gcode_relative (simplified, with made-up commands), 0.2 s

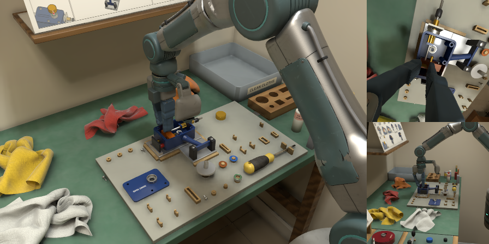R 630 -50 84, -6 1 -100, -99 11 6, 16. Base. Camera 13 436 695, 59 -53 -60, -66 -75 0

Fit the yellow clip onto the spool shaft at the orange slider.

G91 G1 X3.2 Y-0.8 Z7.4 A-0.1 B-0.9 C0.0 S13.1
